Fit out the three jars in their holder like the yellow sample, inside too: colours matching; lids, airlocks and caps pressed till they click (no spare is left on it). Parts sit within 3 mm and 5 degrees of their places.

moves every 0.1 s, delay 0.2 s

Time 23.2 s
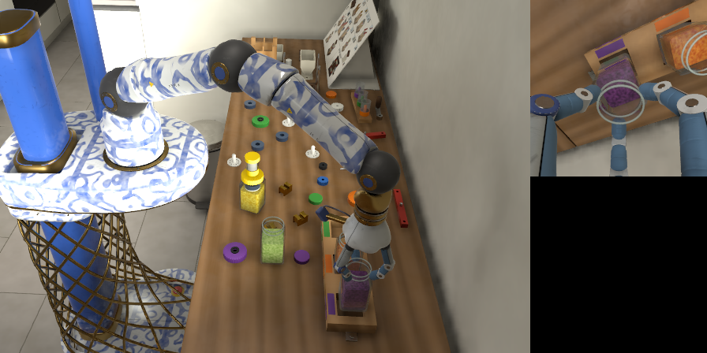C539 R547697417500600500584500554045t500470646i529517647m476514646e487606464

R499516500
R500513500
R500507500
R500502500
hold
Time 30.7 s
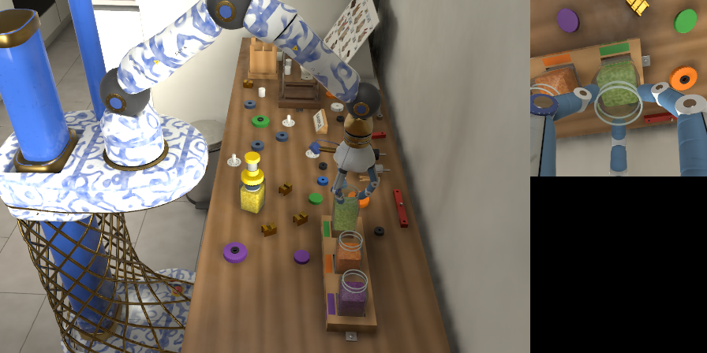C539 R551694475500600500569500572045t500469646i527516646m475514646e484587492

R500516500
R499515500
R499513500
R500508500
hold
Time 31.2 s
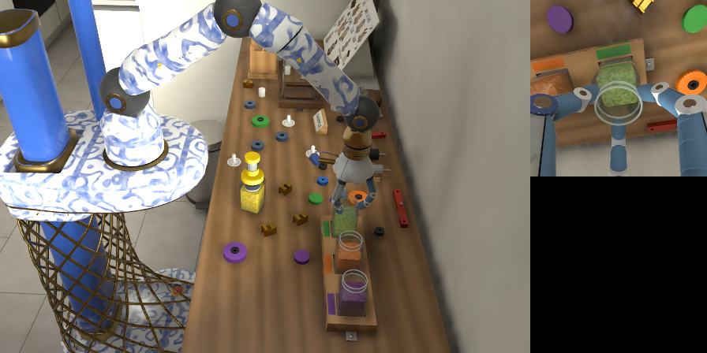C539 R551703475500600501570500572045t500469646i527516646m475514646e488591491

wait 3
R499501500t500512496i486490494m513492494
Rt500501500i499500500m501500500
Rt500499500i501500500m499500500
R500500499t500498500i501500500m499500500
Rt500498500i501500500m499500500
R500497500t500497500i502500500m498501500
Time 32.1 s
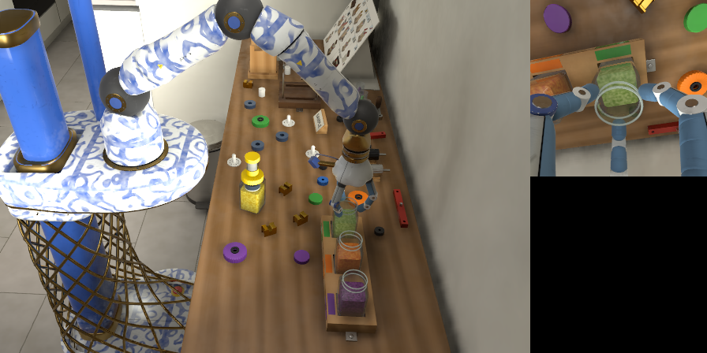C539 R551704475500600500570500572049t500467646i529517647m474516646e488592491

R499488500t500492500i507504500m490505500
R498479503t500490500i511506499m489506500
R494478517t500493500i507504500
R489483534e487483522
R486493545
R484503549
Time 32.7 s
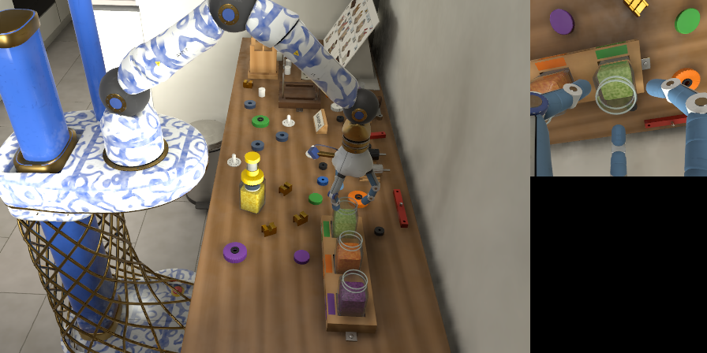C539 R550698478500600500570500572070t500457647i538522646m464521646e485588493

R484509550
R484510551
R483509551
R483509551
R484509550
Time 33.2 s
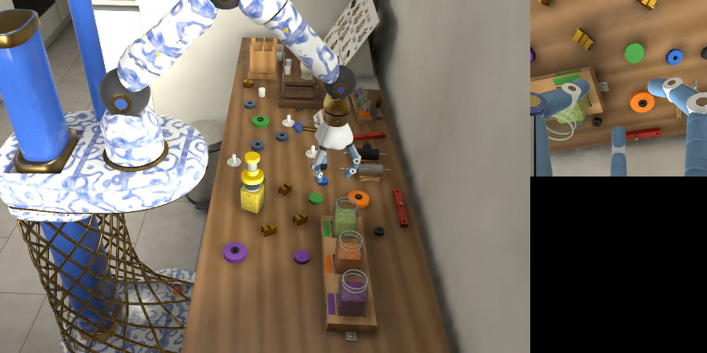C539 R541699507500600500570500572072t500456647i539522647m462522646e480582510

R484509550
R483510551
R483509551
R483509550
R483510550
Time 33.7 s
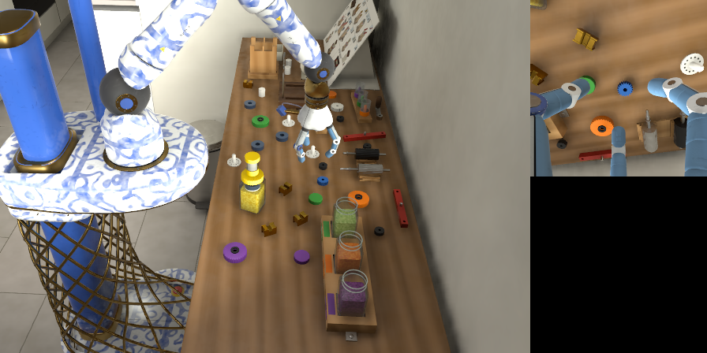C539 R533704535500600500570500572072t500456647i539522647m462522646e478583524

R484510551500499500500
R484509551
R483510550
R484512549e493513531
R484515549
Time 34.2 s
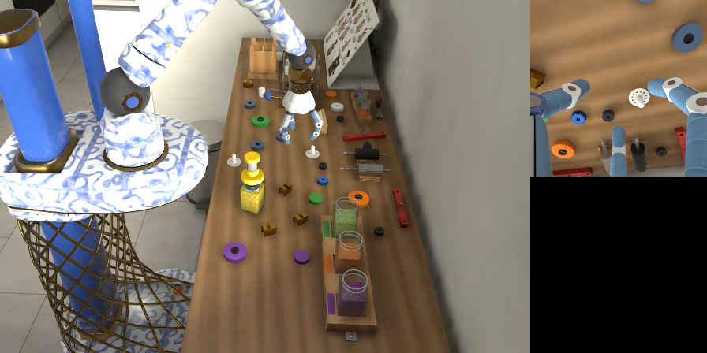C539 R524710562500600499569500572072t500456647i539522647m462522646e475587539

R485516546
R489517532
R494516518
R498510507
hold
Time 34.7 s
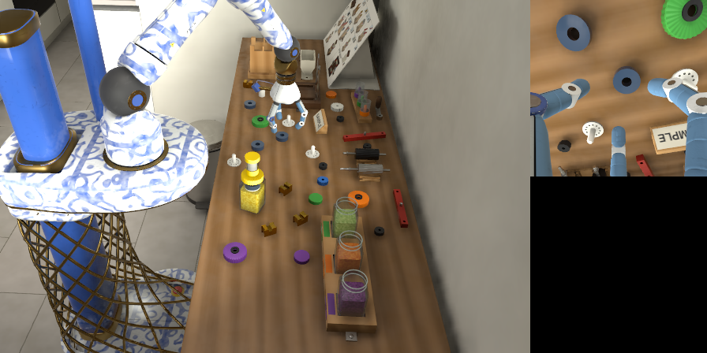C539 R517718584500600499569501572072t500456647i539522647m462522646e473596553

R500500500
hold
R500501500t500503500i497499500m502499500
R500505499t500505500i495498500m504498500
R501510499t500505500i495497500
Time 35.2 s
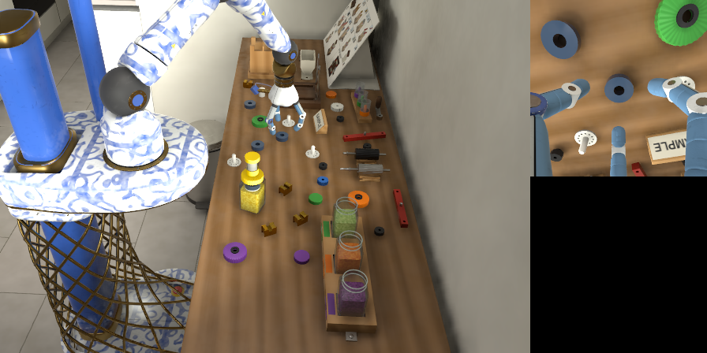C539 R517720586500600500569500572072t500456647i539522647m462522646e473597553

R501513500t500505500i495497500m504498500
R501514500t500505500i495497500m504498500
R501514500t500505500i495497500m504498500
R501513500t500505500i495497500m504498500
R500507500t500505500i495497500m504498500
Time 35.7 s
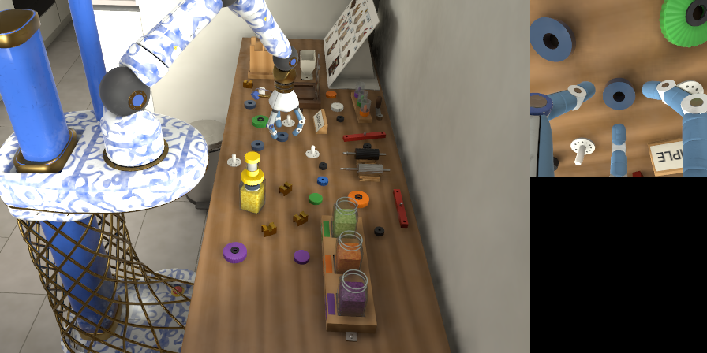C539 R518726585500600500569500572057t500464647i531518647m468519646e476602555

R500502500t500505500i495497500m504498500
Rt500505500i495497500m504498500
Rt500505500i495497500m504498500
Rt500505500i495497500m504497500
Rt500501500i499499499
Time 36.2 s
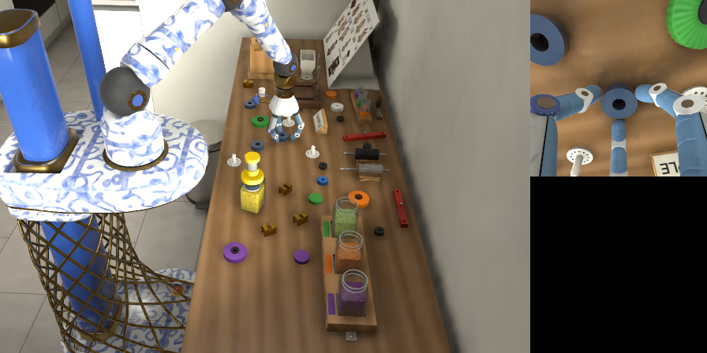C539 R518729586500600500569500572044t500471647i525514647m473516646e476603555

Rt500499500m504498500
Ri500499499m504498500
Rm504498500
Rt500502500m500499500
Rt500507498i493496498m505497498
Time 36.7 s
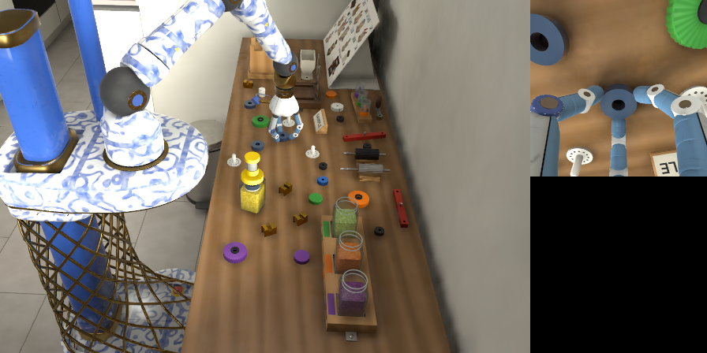C539 R518729586500600500569500572038t500472647i523513647m478513647e476603555

Rt500511496i487493495m511494495
R500498500t500513495i484491493m515492493
R500489500t500510496i488492494m512493494
R501479498500499500500t500507497i490494496m510495496
R509470490500496500500
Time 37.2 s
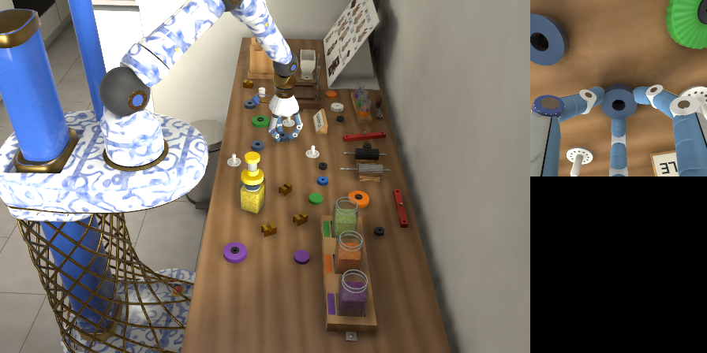C539 R518728586500600500569500572034t500475646i522513646m479512646e476602554

R520466481500492500500t500508497
R529472474500488500500
R535482469500485500500i489493495
R537494466500484500500t500510497i487492495m512494495
R536504467500485500500t500511496i486492493m513493494
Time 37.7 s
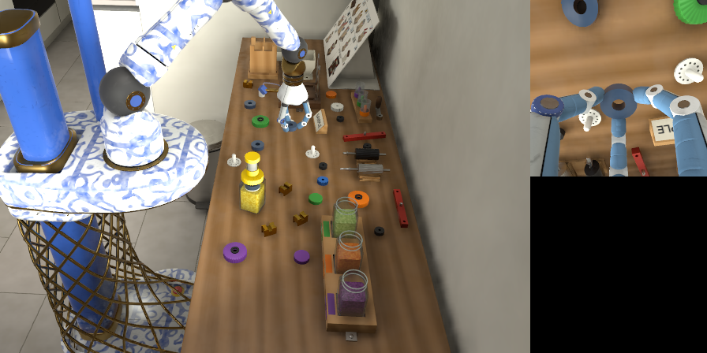C539 R527714577501600500558499581034t500474646i522513646m479512646e479594543

R525511476500489500500i485491493m514493494
R514514487499494500500t500511496
R506509495
R502503499500499499500
hold
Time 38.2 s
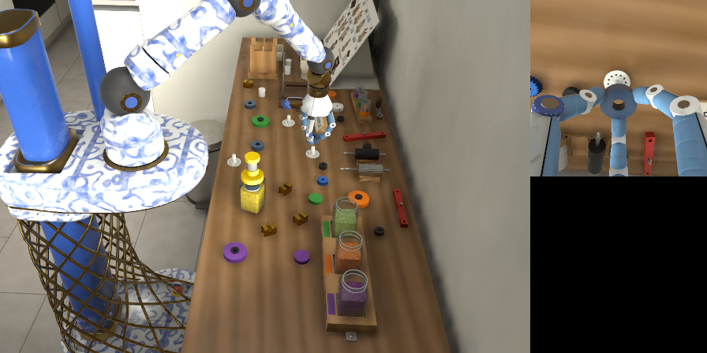C539 R541717564500600500541500591034t500475646i522513646m480512646e487600536

hold
hold
hold
R499504500
R499509500
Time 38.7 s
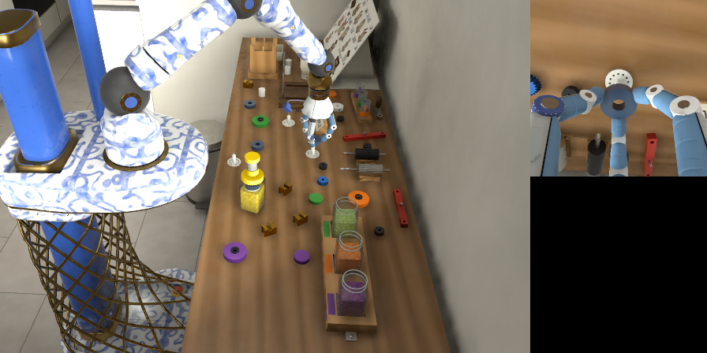C539 R541718564500600500540500592034t500475646i522513646m480512646e487600536

R499512500
R500512500
R500512500
R500513500
R500512500
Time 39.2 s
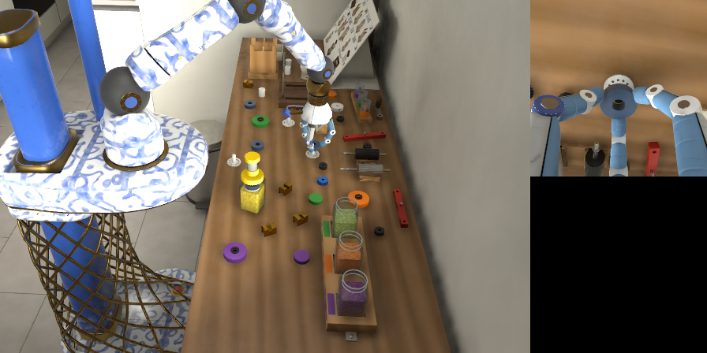C539 R540724564500600500540500592034t500475646i522513646m480512646e489604537

R500511500
R500506500
hold
hold
R500500500t500509497i489494495m511495496
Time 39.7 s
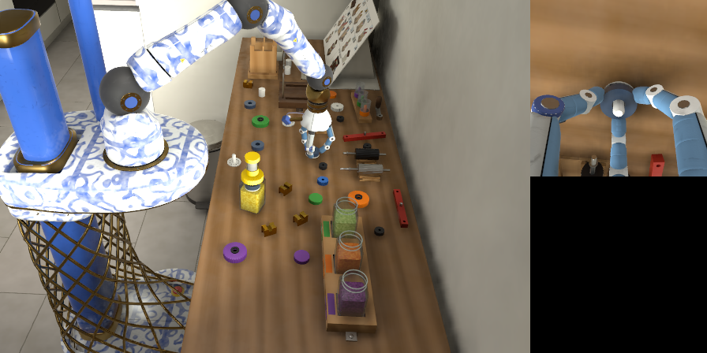C539 R540728564500600500540500592034t500475646i522513646m480512646e490607538

R500501500t500503499i496498499m504498499
R500500500t500499500i501500500m499500500
R500498500t500498500i501500500m499500500
R500492500t500498500i501501500m499501500
R500487500t500498500i502501500m498501500
R500490500t500495500i505503500m495503500
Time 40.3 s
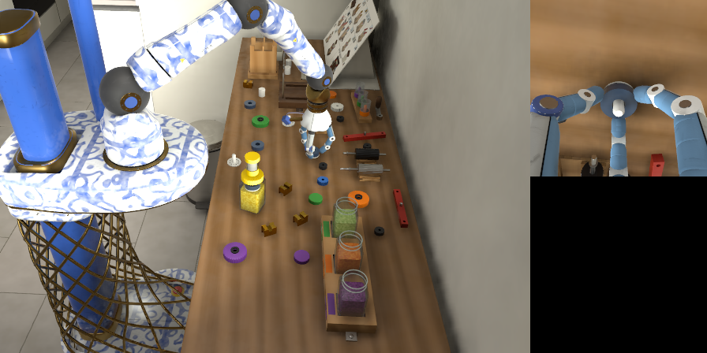C539 R540728564500600500540500592038t500472647i524514647m478513646e490606538

Rt500495500m494504500
R500500500500500501500t500496500i504502500m495503500
hold
hold
R499500499t500503500i497498500m502498500
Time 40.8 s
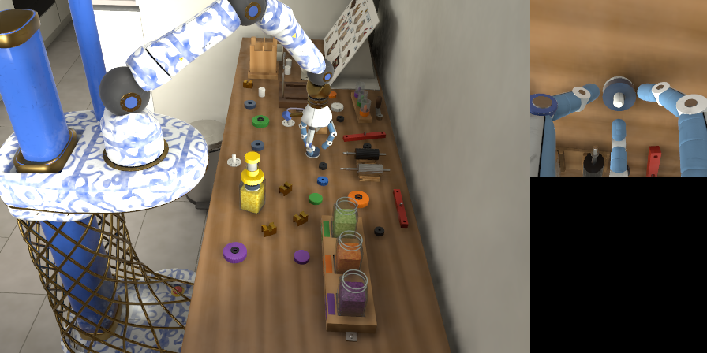C539 R541725564500600500540500592049t500467647i528517647m472516646e489604537

Rt500505500i496497500m504497500
Rt500505500i496497500
R499500500t500505500i495498500m504498500
Rt500505500i495498500m504498500
Rt500505500i495498500m504498500
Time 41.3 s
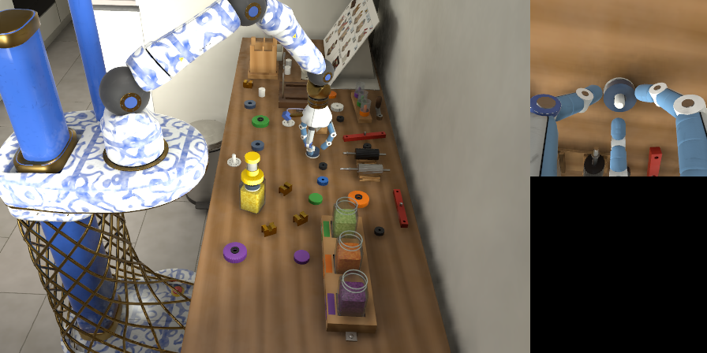C539 R540725564500600500540500592042t500471647i525514647m475514646e489604537

Rt500505500i496497500m504498500
Rt500505500i496497500m504498500
Rt500505500i496497500m504498500
Rt500505500i495497500m504498500
Rt500505500i495497500m504498500
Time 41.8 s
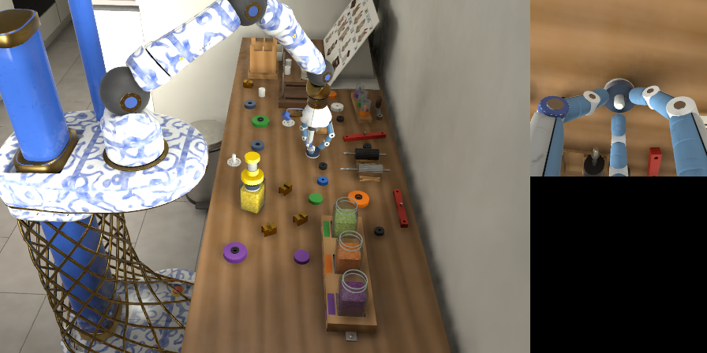C539 R540725564500600500540500592026t500480647i518510647m481511647e489604537

Rt500505500i495497500m504498500
Rt500505500i495497500m504497500
Rt500505500i495497500m504497500
Rt500505500i495497500m504497500
Rt500500499i499500499m505498500
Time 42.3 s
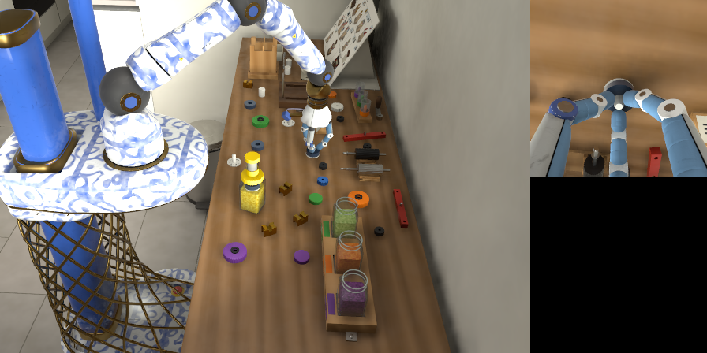C539 R540725564500600500540500592012t500488647i512507647m487508647e489604537

Rm505498500
Rt500506497i492495496m505497497
Rt500510496i487492493m508495494
Rt500511496i486492493m509495494
Rm510495494
